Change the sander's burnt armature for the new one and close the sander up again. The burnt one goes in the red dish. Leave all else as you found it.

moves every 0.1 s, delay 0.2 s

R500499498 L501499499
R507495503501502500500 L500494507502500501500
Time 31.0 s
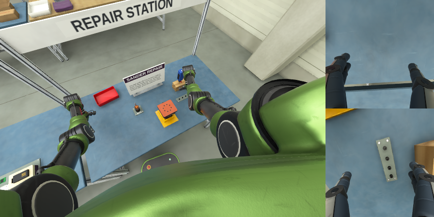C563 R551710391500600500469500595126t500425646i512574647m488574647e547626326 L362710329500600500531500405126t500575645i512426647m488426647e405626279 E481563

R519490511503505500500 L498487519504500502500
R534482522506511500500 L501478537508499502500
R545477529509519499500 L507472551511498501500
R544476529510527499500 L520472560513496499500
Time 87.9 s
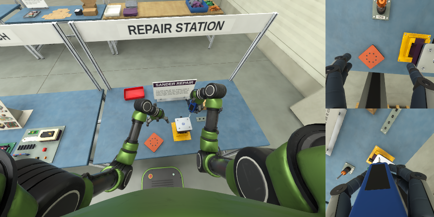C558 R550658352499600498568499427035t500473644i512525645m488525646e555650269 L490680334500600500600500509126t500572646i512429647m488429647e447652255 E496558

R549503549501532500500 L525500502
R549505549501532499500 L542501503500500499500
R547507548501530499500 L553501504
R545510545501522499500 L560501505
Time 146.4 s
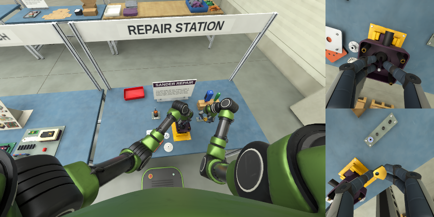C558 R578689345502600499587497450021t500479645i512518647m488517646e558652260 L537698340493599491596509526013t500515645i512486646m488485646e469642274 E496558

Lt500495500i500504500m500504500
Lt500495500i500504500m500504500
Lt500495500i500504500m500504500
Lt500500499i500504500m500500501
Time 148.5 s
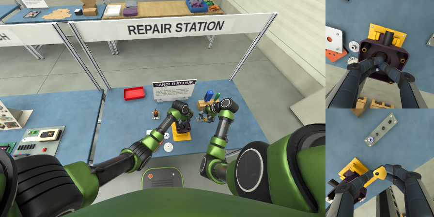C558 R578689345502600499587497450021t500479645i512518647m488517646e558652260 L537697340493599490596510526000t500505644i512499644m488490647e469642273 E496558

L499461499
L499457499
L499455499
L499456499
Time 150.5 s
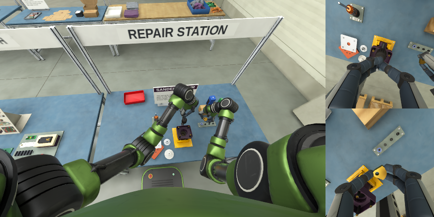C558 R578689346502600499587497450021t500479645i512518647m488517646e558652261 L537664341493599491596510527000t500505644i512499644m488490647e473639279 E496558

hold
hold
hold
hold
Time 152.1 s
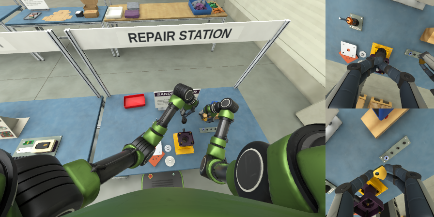C558 R578689345502600499587497450021t500479645i512518647m488517646e558652260 L537664340493599490596509526000t500505644i512499644m488490647e473639278 E496558

hold
hold
hold
hold
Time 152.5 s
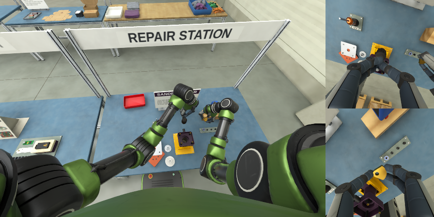C558 R578689345502600499587497450021t500479645i512518646m488517646e558652260 L537663340493599491596509526000t500505644i512499644m488490647e473639278 E496558

hold
hold
R499491497500503500500 L491497505500498500500
R499483495500506500500 L482495512500496500500
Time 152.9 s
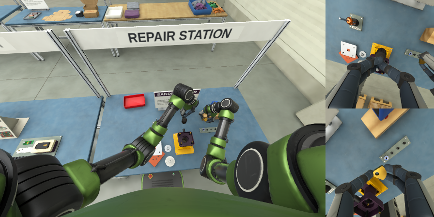C558 R578689345502600499587497450021t500479645i512518646m488517646e558652260 L537664340493599490596509526000t500505644i512499644m488490647e473639278 E496558

R499477494500509500500 L469492522500493500500
R499476494500509500500 L461490529500491500500
R499476494500509500500 L454489535500490500500
R500475494500509500500 L451488539500489500500
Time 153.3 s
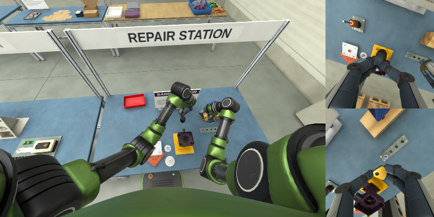C558 R578685344502600498584497446021t500479645i512518646m488517646e557652259 L532663344493599490595510530000t500505644i512499644m488490647e471639280 E496558

R500475493500510500500 L449489540500488500500
R500475493500510500500 L448490540500488500500
R500476494500509500500 L448491540501488500500
R500478494500508500500 L448491541501488500500
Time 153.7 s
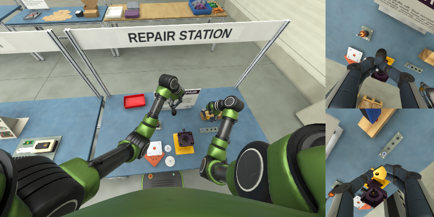C558 R578677342502600498577497437021t500479645i512518646m488517646e558652259 L517659357495599489590509542000t500505644i512499644m488490647e467637286 E496558

R500484496 L447493541501488500500
R499492497500503500500 L447495541500488500500
L447497540500488500500
L448498540500488500500t500485492m500522488
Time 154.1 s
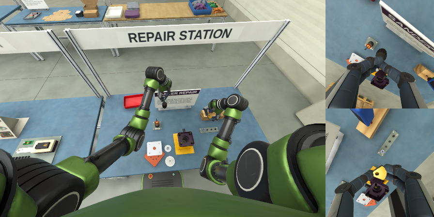C558 R579669341502600498571498429021t500479645i512518646m488517646e558652259 L497657373497599489582509556000t500505644i512499644m488490647e459633295 E496558

L448499540500488500500
L448499541501488501500
L448500541501488501500
L448500540501488500500
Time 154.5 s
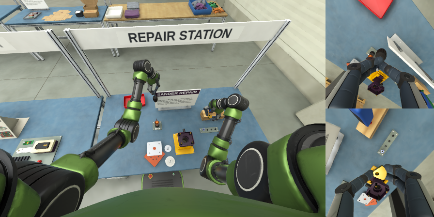C558 R579669341501600498570498429021t500479645i512518646m488517646e558652259 L480657388499599487573509567000t500505644i512499644m488490646e452628303 E496558

L448500540500488500500
L448500539501488500500
L452500536501489500500
L458499531501490500500
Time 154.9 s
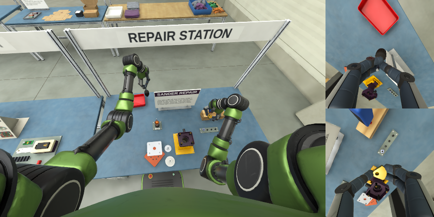C558 R579669341502600498570498429021t500479645i512518646m488517646e558652259 L462658402500599487563510577000t500505644i512499644m488490646e445619312 E496558

L468499524501492500500
L476498518501494500500
L486498509
hold
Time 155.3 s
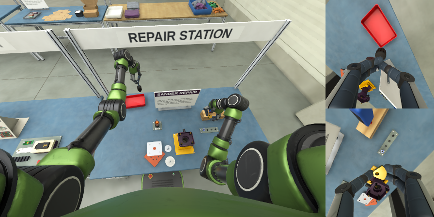C558 R579669340502600498570498429021t500479645i512518646m488517646e558652258 L450658412502599488554509583000t500505644i512499644m488490646e441611318 E496558

L499498499
hold
hold
hold
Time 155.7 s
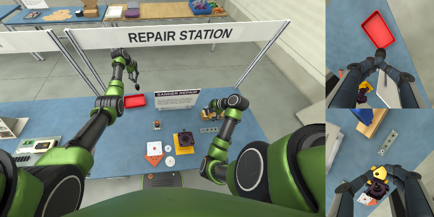C558 R579669340502600498570498429021t500479645i512518646m488517646e558652258 L446658415502599488552509585000t500505644i512499644m488490646e439608320 E496558

hold
hold
hold
hold
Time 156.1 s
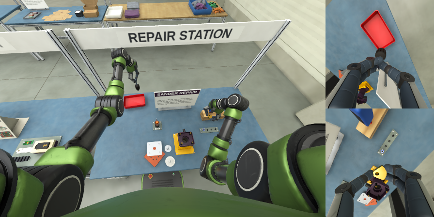C558 R579669340502600498570498429021t500479645i512518646m488517646e558652258 L446659415502599488552509585000t500505644i512499644m488490646e439608320 E496558

hold
L501498498
hold
hold
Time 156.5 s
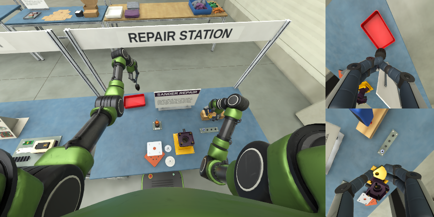C558 R579669340502600498570498429021t500479645i512518646m488517646e558652258 L446658415502599488552509585000t500505644i512499644m488490646e439608320 E496558

L500497498
hold
hold
R500500499 L500499498
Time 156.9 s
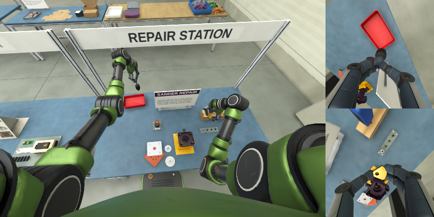C558 R579669340502600498570498429021t500479645i512518646m488517646e558652258 L447659415502599488552509585000t500505644i512499644m488490646e439608320 E496558

R500505499e500506502 L500504498e500502503
R500512499e500513502 L500511498e500509503
R500519498e500521501 L500519498e500517502
R500526498e500524500 L499525498e500521502
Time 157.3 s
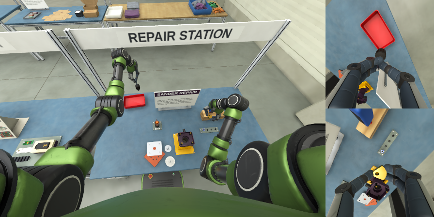C558 R579669341502600498570498429021t500479645i512518646m488517646e558653259 L447659415502599488552509585000t500505644i512499644m488490646e439608320 E496558

R500530498e499526499 L499529498e500522502
R500530499m500488496e499526499 L499528498e500522502
R499527499e500525501 L500525498e500521502
R499523499e500525502 L500522498e500521503
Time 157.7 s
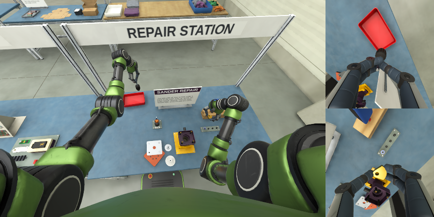C558 R579671340502600498570498429021t500479645i512518646m488517646e558653258 L446660415502599488552509585000t500505644i512499644m488490646e439609320 E496558

R499523498e500525502 L500522498e500521503
R500524498e500525502 L500523498e500521503
R500524498e501525502 L500522498e500521503
R500524499e501525502 L500522498e500521503
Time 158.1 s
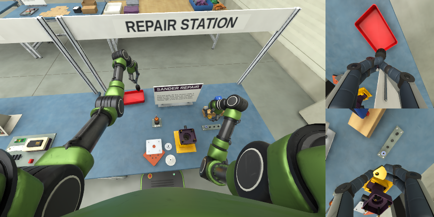C558 R579671341502600498570498429021t500479645i512518646m488518646e558653258 L447660415502599488552509585000t500505644i512499644m488490646e439609320 E496558

R500523499e501525502 L500522498e500521503
R500523499e501525502 L500522498e500521503
R500523499e501525502 L499522498e500521503
R500523499e500525502 L499522498e500521503
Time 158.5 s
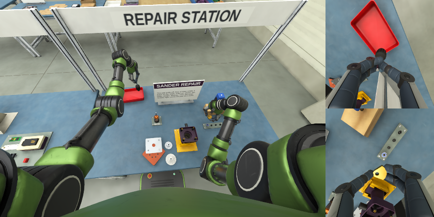C558 R579671341502600498570498429021t500479645i512518646m488518646e558653258 L447660415502599488552509585000t500505644i512499644m488490646e439609320 E496558

R500523499e500525502 L499522498e500521503
R500521498e501525502 L500520499e500521503
R499517498e501524504 L500516499e500520503
R499510499e501516504 Le500512503
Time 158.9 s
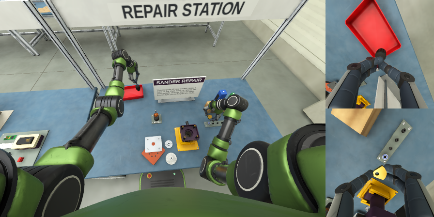C558 R579671341502600498570498429021t500479645i512518646m488518646e558653258 L446660415502599488552509585000t500505644i512499644m488490646e439609320 E496558

L500502498
R500500499
hold
hold
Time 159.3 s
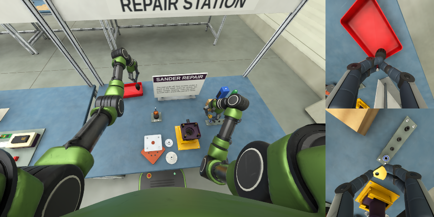C558 R579669340502600498570497429021t500479645i512518646m488518646e558652259 L446658415502599488552509585000t500505644i512499644m488490646e439608320 E496558

hold
L503503496499499500500
L505507493499499501500t500486493m500523488
R500499499 L502509492
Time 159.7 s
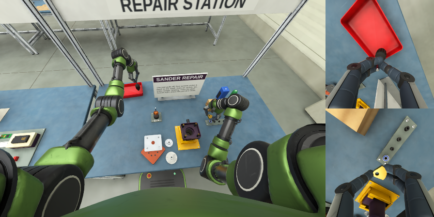C558 R579669340502600498570498429021t500479645i512518646m488518646e558652259 L447658415502599488552509585000t500505644i512499644m488490646e439608320 E496558

L494508493
L483505494
L475504494
L471506493
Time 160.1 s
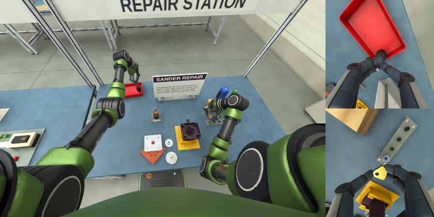C558 R579669341501600498570498429021t500479645i512518646m488518646e558652259 L446662413501599488551510585000t500505645i512499643m488490646e439610318 E496558

L470508493
L471511493
L472514494
L474516494
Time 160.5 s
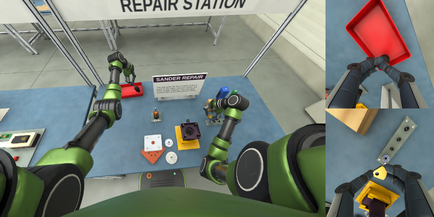C558 R579669341502600498570498429021t500479645i512518646m488518646e558652259 L437664412502599488551510585000t500505645i512499643m488490646e435612317 E496558

L476518494
L478521494
L480522495
L484520496
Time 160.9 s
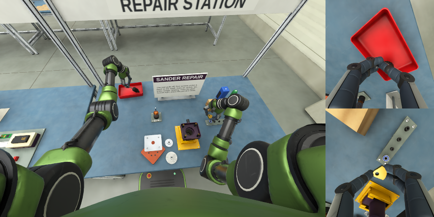C558 R579669341502600498570498429021t500479645i512518646m488518646e558652259 L428670410502599487551510585000t500505645i512499643m488490646e431612316 E496558

L488517496
L490515497
L491515496t500489495i500506497m500517492
L494510497t500496498i500502499m500506497
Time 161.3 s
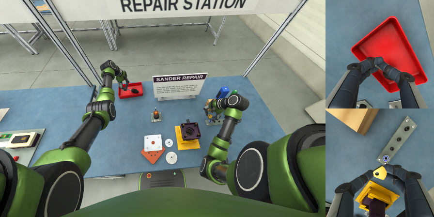C558 R579669341502600498570498429021t500479645i512518646m488518646e558652259 L423676410502599487551510585000t500505645i512499643m488490646e429612316 E496558

Lt500501500i500499500m500499500
Lt500502500i500498500m500498500
L500499499t500503500i500497500m500497500
Lt500504500i500496500m500497500
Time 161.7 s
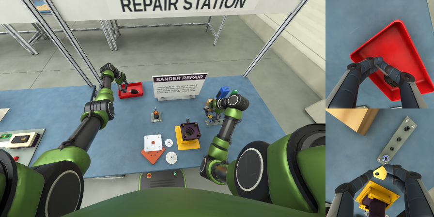C558 R579669341502600498570498429021t500479645i512518646m488518646e558652259 L421681409502599487551510585000t500507645i512498644m488488647e427611317 E496558

Lt500513500i500486501m500489499
Lt500514500i500484502
Li500486502m500494500
hold
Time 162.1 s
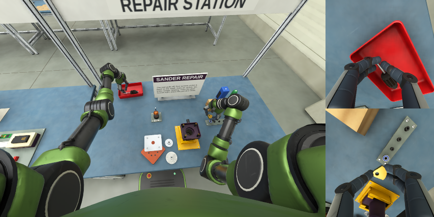C558 R579669341502600498570498429021t500479645i512518646m488518646e558652259 L421681409501599488551510585013t500515645i512490644m488481646e427611317 E496558

Li500496501
hold
hold
hold
